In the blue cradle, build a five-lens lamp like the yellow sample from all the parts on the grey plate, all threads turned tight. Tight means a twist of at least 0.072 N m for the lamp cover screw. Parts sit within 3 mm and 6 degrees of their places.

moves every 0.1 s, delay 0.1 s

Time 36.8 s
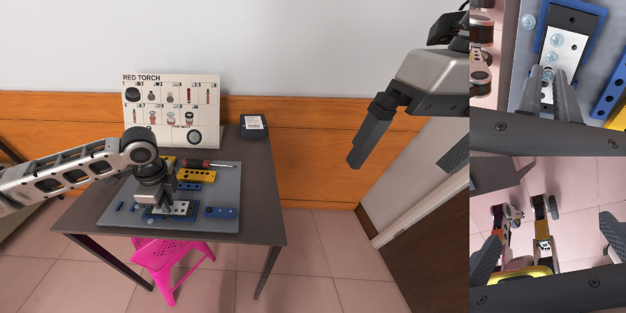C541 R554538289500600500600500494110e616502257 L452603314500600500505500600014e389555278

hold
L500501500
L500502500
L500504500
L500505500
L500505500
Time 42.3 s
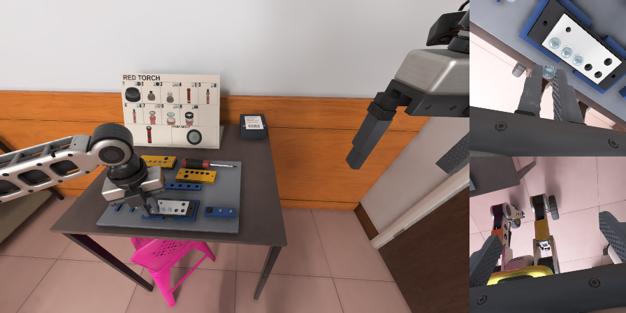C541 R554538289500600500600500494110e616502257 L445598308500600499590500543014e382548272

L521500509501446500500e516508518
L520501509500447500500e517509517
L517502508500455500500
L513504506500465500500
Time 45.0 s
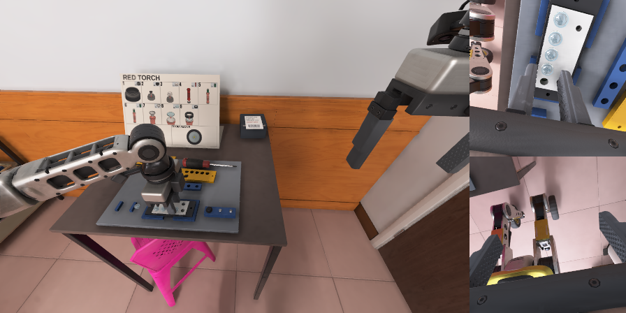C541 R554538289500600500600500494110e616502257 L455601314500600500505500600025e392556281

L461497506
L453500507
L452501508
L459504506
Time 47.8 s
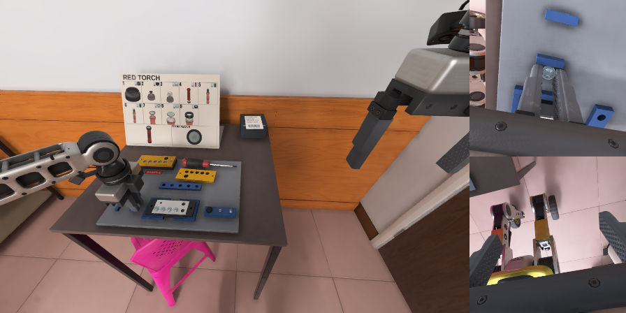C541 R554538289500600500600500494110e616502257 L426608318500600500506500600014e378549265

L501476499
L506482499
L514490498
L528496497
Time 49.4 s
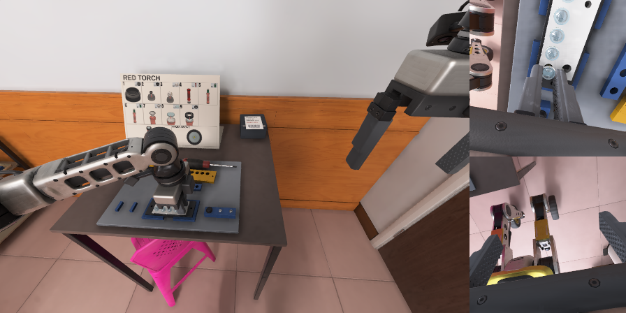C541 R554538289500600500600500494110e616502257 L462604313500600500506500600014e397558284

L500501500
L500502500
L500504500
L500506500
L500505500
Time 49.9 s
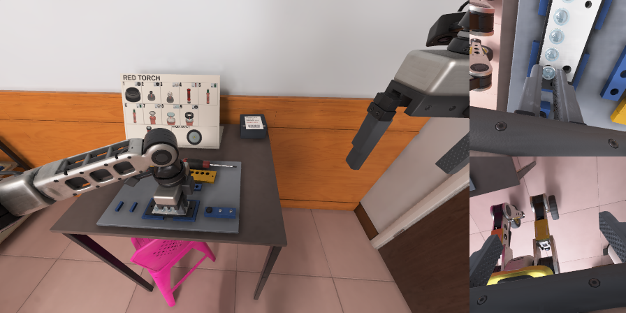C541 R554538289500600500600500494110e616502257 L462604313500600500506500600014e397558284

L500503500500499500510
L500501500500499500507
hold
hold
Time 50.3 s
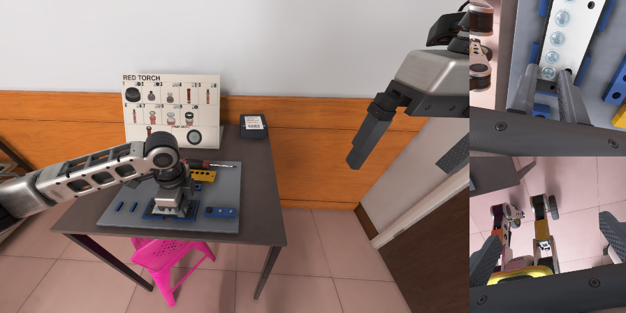C541 R554538289500600500600500494110e616502257 L462606313500600500505500600021e397559284

hold
hold
L500495500
L501489500500502500504
L505487500500507500500
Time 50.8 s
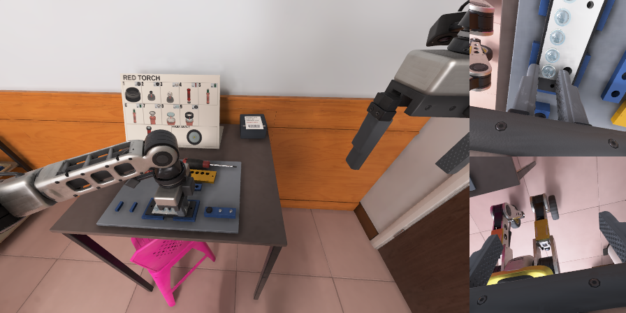C541 R554538289500600500600500494110e616502257 L462604313500600500505500600021e397558284

L512487500500514500500
L522492501500527500500
L531498501500538500500
L532503501500540500500
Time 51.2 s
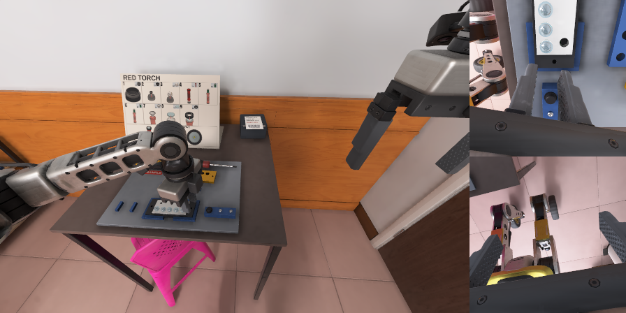C541 R554538289500600500600500494110e616502257 L469600313500600500536500593025e401557288

L528506500500535500500
L519506500500524499500
L510504500500512499500
L503501500500504500500
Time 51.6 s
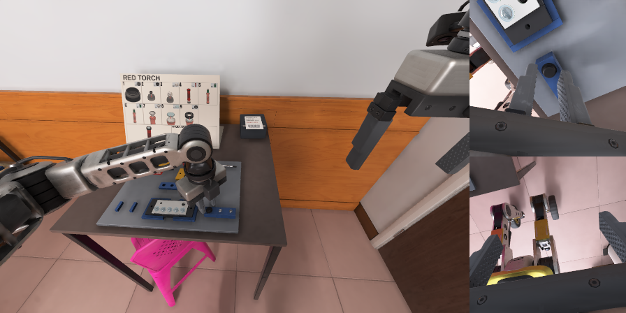C541 R554538289500600500600500494110e616502257 L479602314500600500572500570025e411558294

L500500500500501500500
hold
hold
L500503500
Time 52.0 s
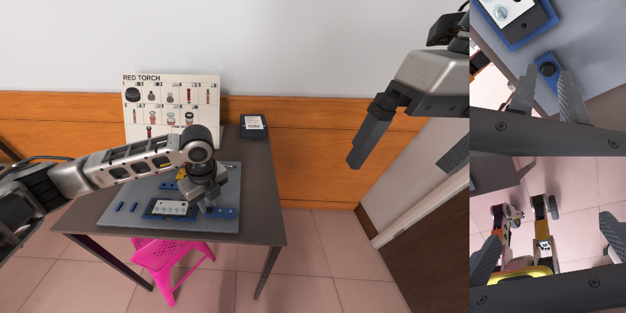C541 R554538289500600500600500494110e616502257 L480602314500600500575500567025e411558294

L500506500
L500507500
L500507500
Le499498501
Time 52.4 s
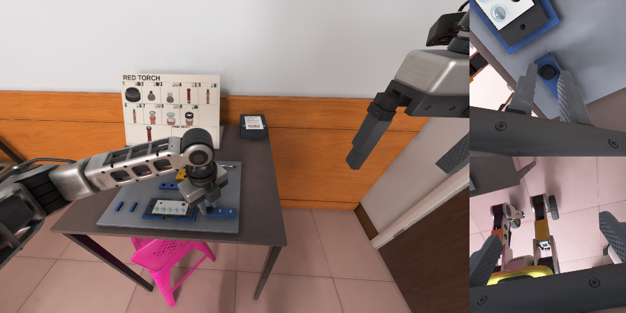C541 R554538289500600500600500494110e616502257 L480605314500600500574500567025e411559294

L500502500
L500500500
hold
L500500500500500500484
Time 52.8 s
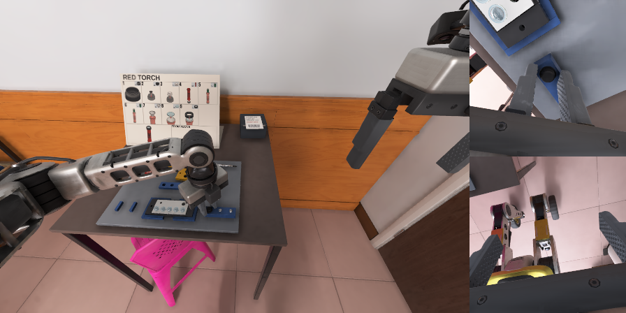C541 R554538289500600500600500494110e616502257 L480605314500600500574500567025e411558294

hold
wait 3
L500500500500500500490
hold
hold
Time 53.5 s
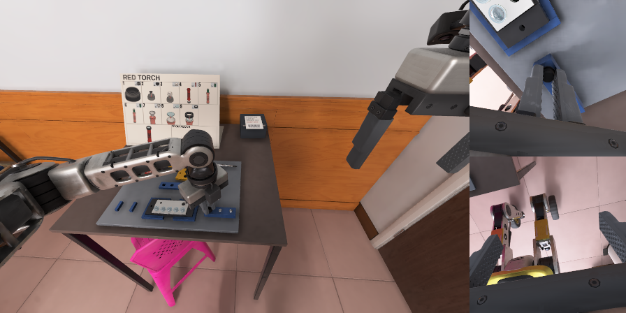C541 R554538289500600500600500494110e616502257 L480605314500600500574500567012e411558294

L500494500
L499488500500501500500
L495484501500506500500
L489484503500513500500
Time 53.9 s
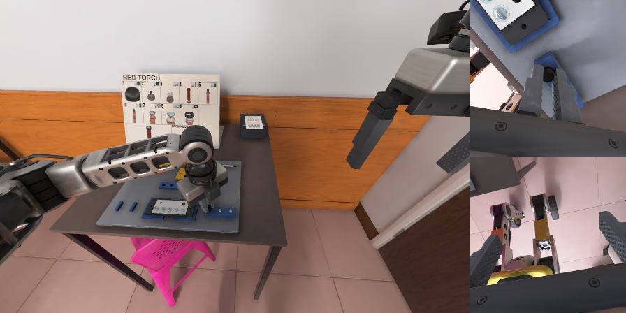C541 R554538289500600500600500494110e616502257 L480602314500600500576500565012e411557295

L478489506500525500500
L468496508500536500500
L465501509500540500500
L468503508500537500500
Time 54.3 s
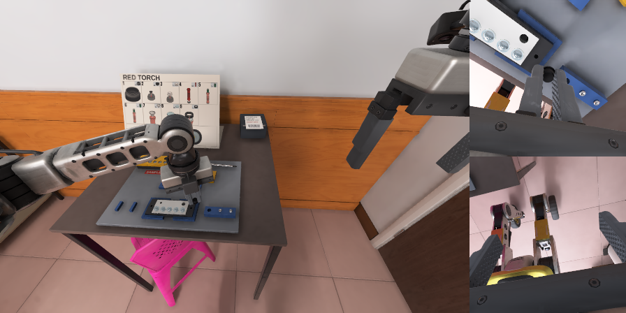C541 R554538289500600500600500494110e616502257 L471598316500600500594500535012e403552292

L478508505500525501500
L489512503500514501500
L496511501500506500500
L499508500
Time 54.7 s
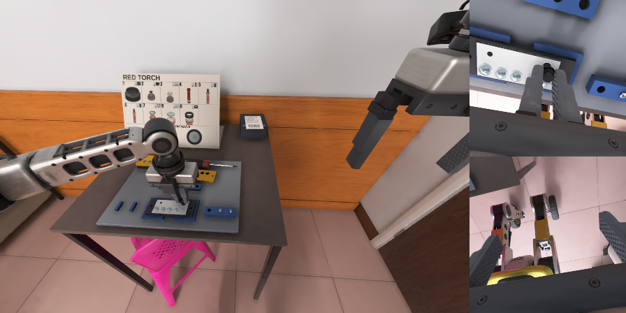C541 R554538289500600500600500494110e616502257 L461602318500600500600500495012e396551287

L500504500500500500500
hold
hold
L500501500
L500502499
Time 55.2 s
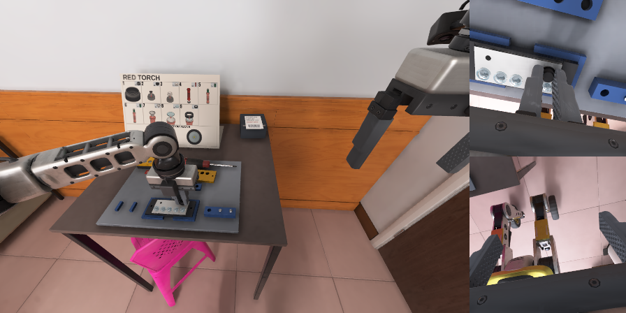C541 R554538289500600500600500494110e616502257 L461603318500600500600500495012e396552287

L500504499
L500504500
L500503500
hold
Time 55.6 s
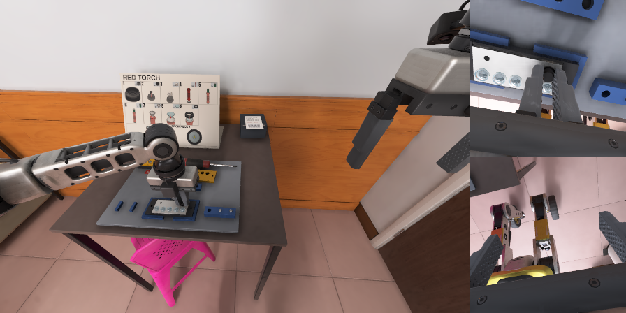C541 R554538289500600500600500494110e616502257 L461604318500600500600500495012e396552286

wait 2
L500501500
L500500500
L500499500
hold
L499500500
L499502500
L500503500
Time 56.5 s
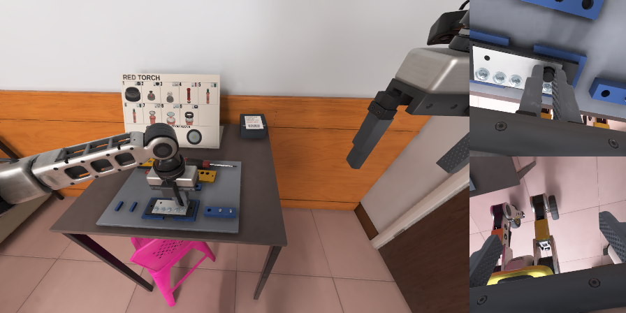C541 R554538289500600500600500494110e616502257 L460604318500600500600500495012e396552286

L500503500
hold
L500504500
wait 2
L500502500
L500501500
L500500500
L500499500
hold
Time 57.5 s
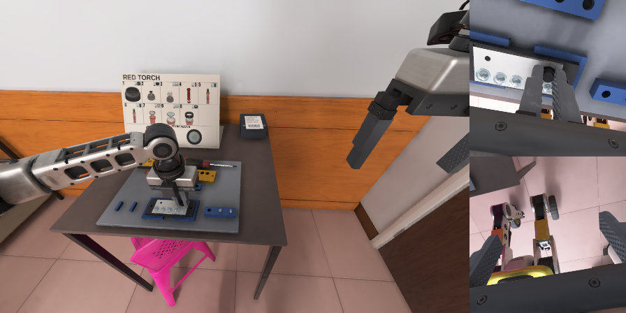C541 R554538289500600500600500494110e616502257 L460604318500600500600500495012e396552286

L500500500
L500502500
L500504500
hold
hold
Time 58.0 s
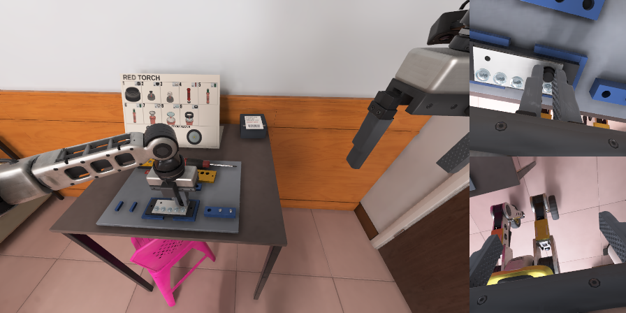C541 R554538289500600500600500494110e616502257 L460604318500600500600500495012e396552286

hold
L500502500
hold
L500501500
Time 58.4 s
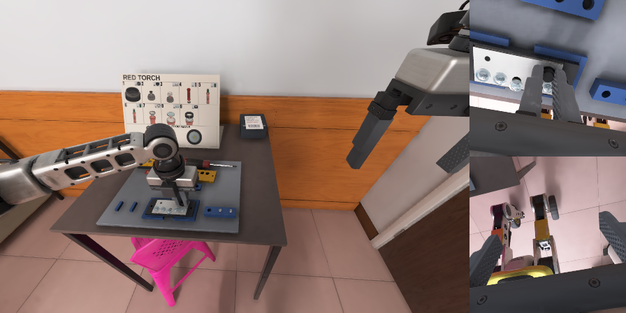C541 R554538289500600500600500494110e616502257 L460604318500600500600500495012e396552286

L500501501
hold
hold
L499501500
L499501499
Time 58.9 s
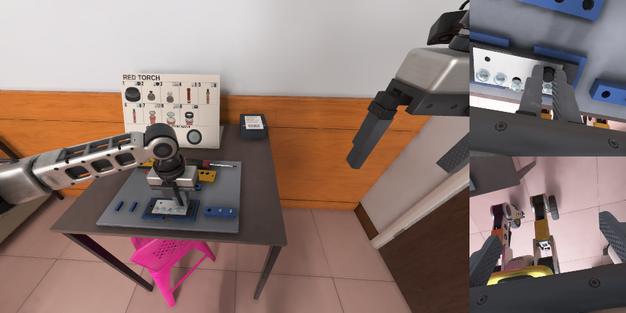C541 R554538289500600500600500494110e616502257 L460604318500600500600500495012e396552286

L500501499
L501501499
hold
L502501500
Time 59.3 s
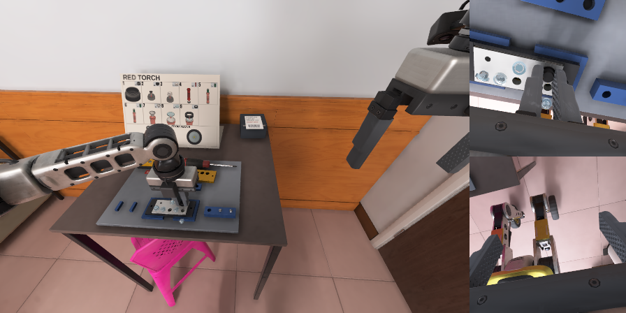C541 R554538289500600500600500494110e616502257 L460604318500600500600500495012e396552286

L501501501
hold
hold
L499500499
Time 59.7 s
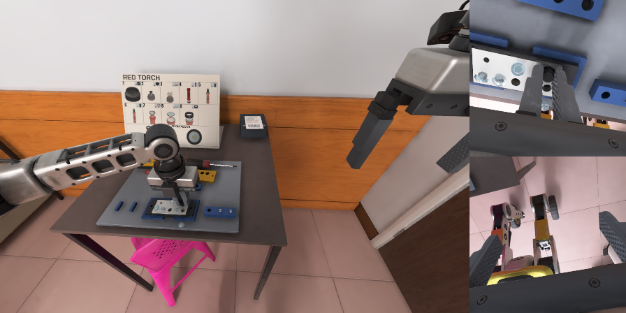C541 R554538289500600500600500494110e616502257 L461605318500600500600500495012e396552286

hold
L500501500
hold
L500501500
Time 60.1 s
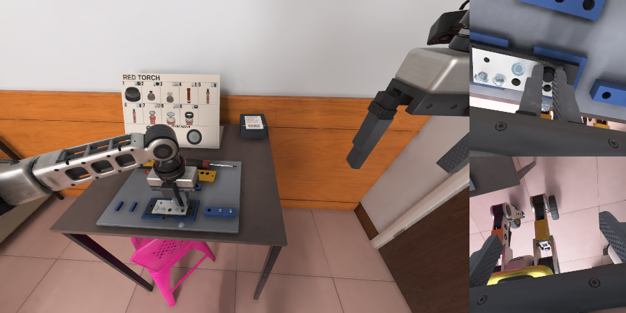C541 R554538289500600500600500494110e616502257 L461605318500600500600500495012e396553286

L500501500
hold
hold
L500500500500500500510
L500500500500500500509
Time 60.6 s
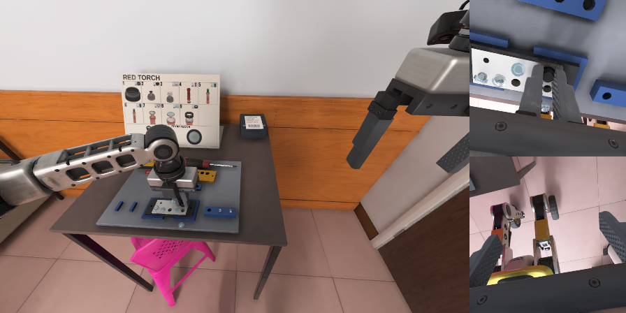C541 R554538289500600500600500494110e616502257 L460605318500600500600500495013e396553286

hold
hold
L500499500
L500495500e499495501
L500490500e499492502
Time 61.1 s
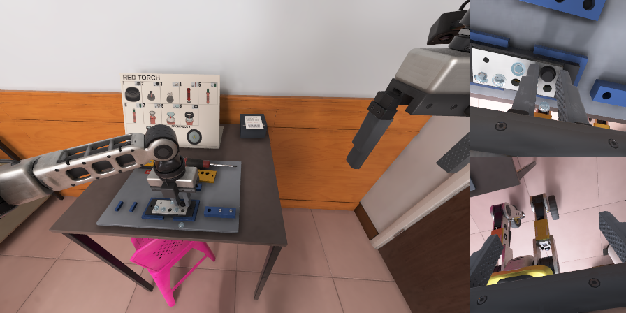C541 R554538289500600500600500494110e616502257 L461605318500600500600500495021e396553286

L500489500
L499490500501501500500
L494494501506503499500
L489498502512505499500
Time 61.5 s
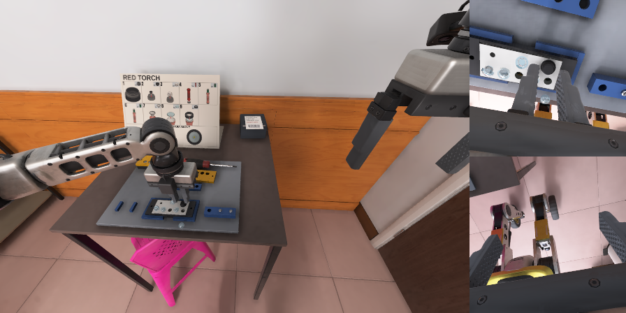C541 R554538289500600500600500494110e616502257 L460601318500600502600500493021e395550287

L484500503517507498500
L482501504519508497500
L487503502514505498500
L495504500506502500500
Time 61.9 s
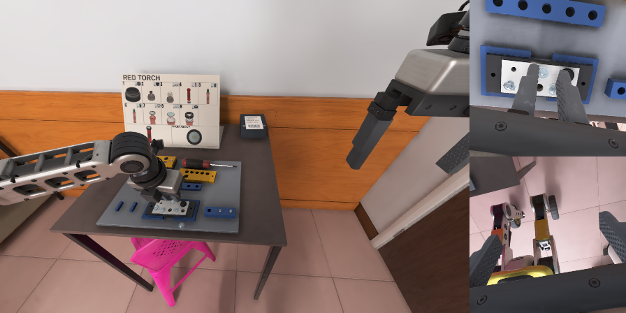C541 R554538289500600500600500494110e616502257 L453601320505596526599500483021e386548277

L499503501501501500500
L500501501
hold
hold
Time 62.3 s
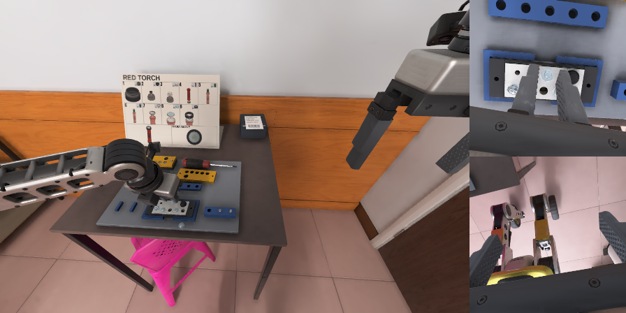C541 R554538289500600500600500494110e616502257 L453602320505596529598500482021e384548274

L500502500500501500500
L500504500
L500506500500501500500
L500507500
L500506500
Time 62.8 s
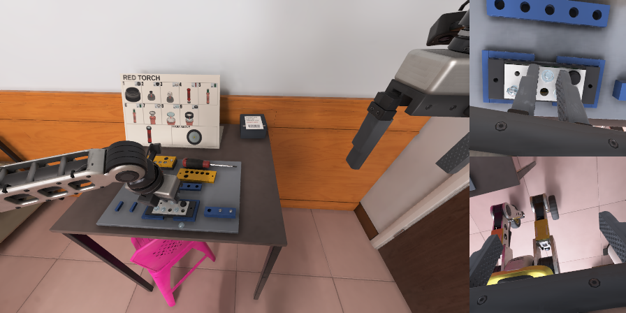C541 R554538289500600500600500494110e616502257 L453603320506596529598500481021e384549274

L500504500
hold
hold
L500500500500500500487
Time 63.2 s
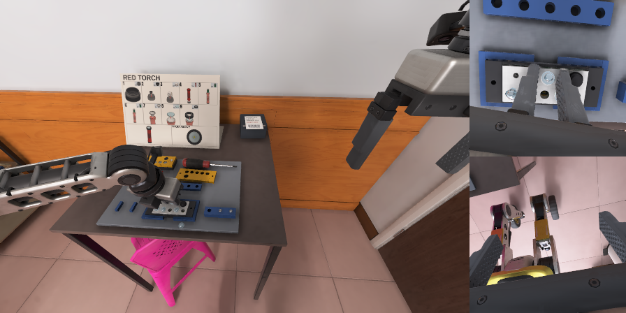C541 R554538289500600500600500494110e616502257 L452605320506596529598500481021e384550274

hold
hold
hold
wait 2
L500495500
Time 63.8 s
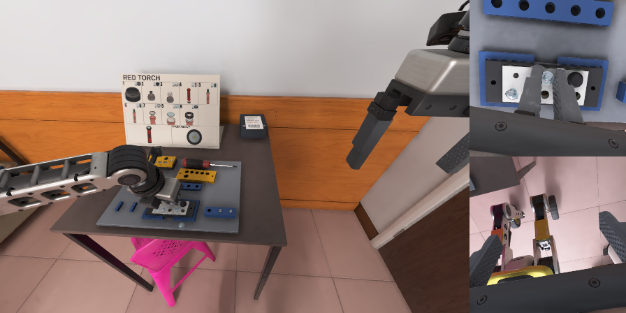C541 R554538289500600500600500494110e616502257 L452605320506596529598500481014e384550274

L500489500
L500486500
L499487500499500500500
L494492500494499502500
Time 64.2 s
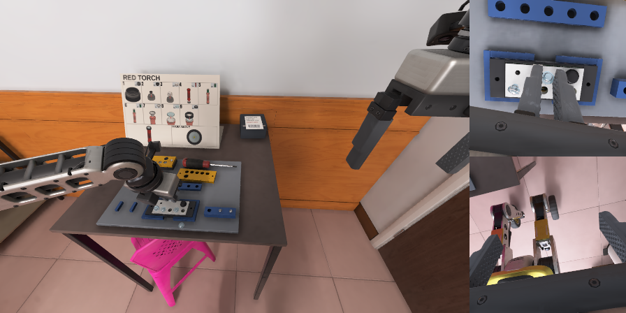C541 R554538289500600500600500494110e616502257 L452600320506596528598500481014e384548274

L485498500486498503500
L472502499474496505500
L461502498463495506500
L458501498460495505500
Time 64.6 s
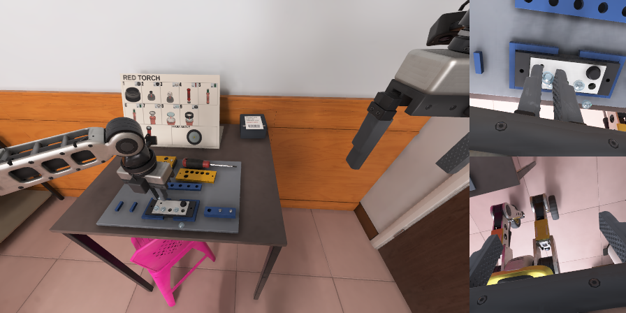C541 R554538289500600500600500494110e616502257 L443600320499600499599500485014e385546277

L459501497460495505500e518495522
L464501497464495504500e520490524
L470502499472496503500e519493520
L479507499481497502500e516500514
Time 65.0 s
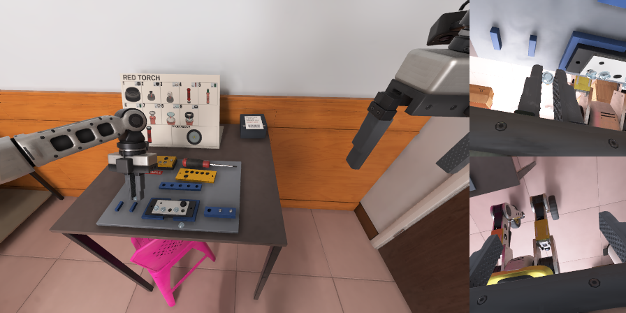C541 R554538289500600500600500494110e616502257 L426600318497583445600499492014e392544286

L489513499491498502500e511500510
L496514500e505497505
L499510500500500500500e502498502
L500506500e502500502
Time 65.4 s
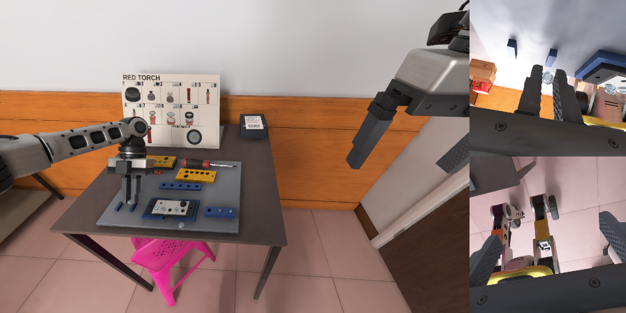C541 R554538289500600500600500494110e616502257 L422604318496575434600500495014e397543290

hold
hold
L500500500
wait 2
L500501500
L500502500e501496502
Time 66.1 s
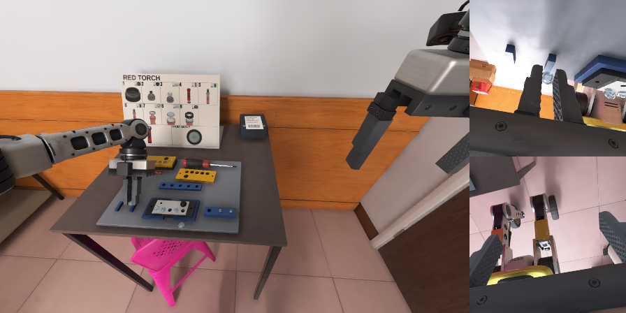C541 R554538289500600500600500494110e616502257 L422606318497575434600500495014e398543291

L501503500e502495503
L501503500e501497501
hold
L499500500500500500510
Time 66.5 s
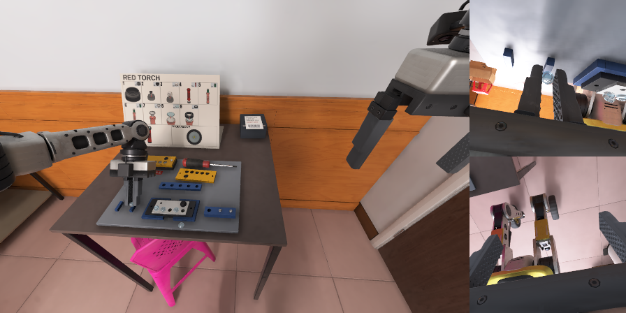C541 R554538289500600500600500494110e616502257 L422607318497575434600500495014e398542291

L500500500500500500506
L500500500
hold
L500500500502500500500
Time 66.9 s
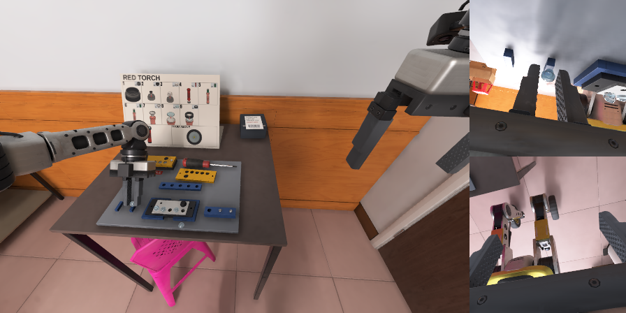C541 R554538289500600500600500494110e616502257 L422607318497575434600500495020e398542291

L500500500506500500500
L500500501512500500500
L500501501520500499500
L499501501526500498500
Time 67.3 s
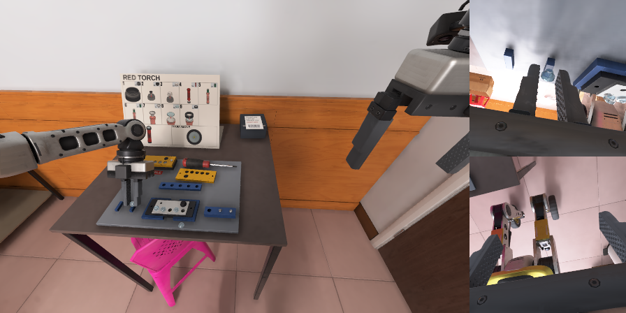C541 R554538289500600500600500494110e616502257 L422607318497584445600500494020e394540288

L499500501530500498500
L500500500531500498500
L501500500531500498500
L501500500531500498500
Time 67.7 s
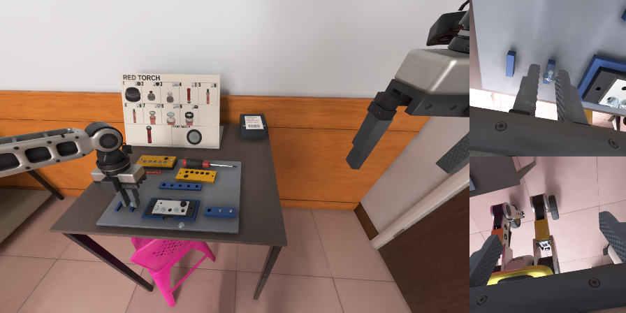C541 R554538289500600500600500494110e616502257 L422607319499598482600500495020e380536273

L501500501532500498500
L500500500532500498500
L500500500531500498500
L501500501530501498500
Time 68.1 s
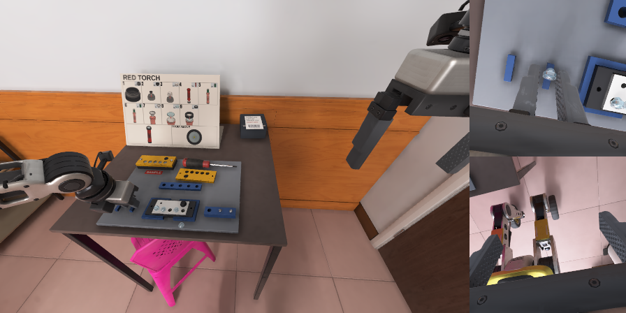C541 R554538289500600500600500494110e616502257 L422607319501593536600500495020e372535254

L501499501527501499500
L500499500522500499500
L500499500515500499500
L500499501508501499500
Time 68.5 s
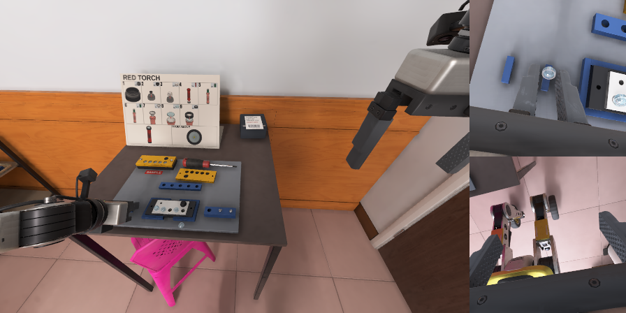C541 R554538289500600500600500494110e616502257 L422607319503574567600500495020e369534243

hold
L500500501501500500500
hold
hold
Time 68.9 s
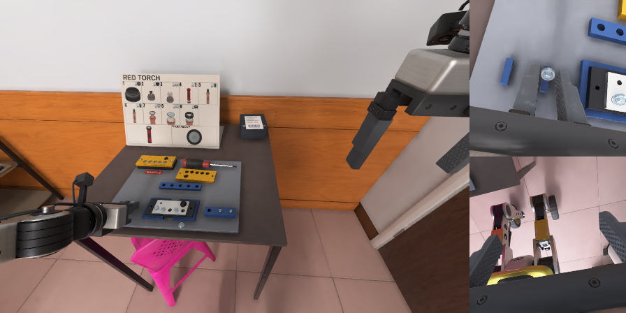C541 R554538289500600500600500494110e616502257 L422607319505571571600500494020e369534242

L500501501
L500501502
L500500502
L500500502500500500489
hold
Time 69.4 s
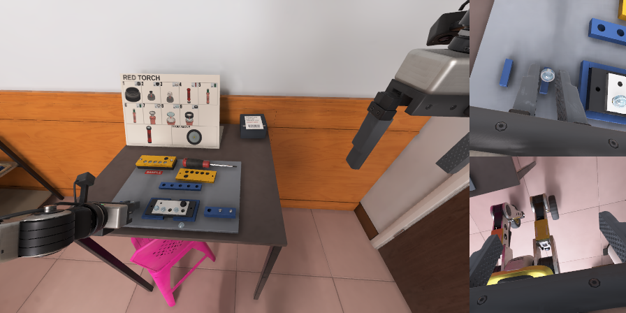C541 R554538289500600500600500494110e616502257 L423607319504571571600500494020e369534243

L500500501
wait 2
L500499500
L500498500
L499498500497499501500
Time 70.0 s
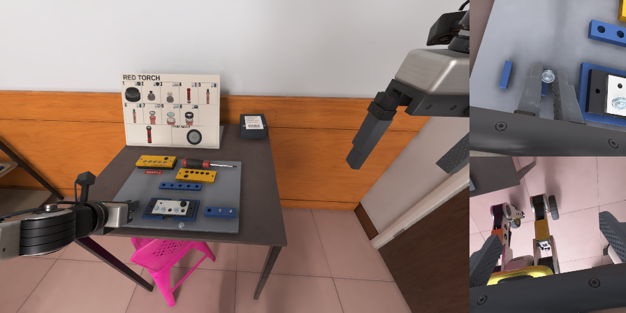C541 R554538289500600500600500494110e616502257 L423607320504571571600500494014e369534243

L499498500492499501500
L500499500486500501500
L500501499480500501500
L500501499475500501500
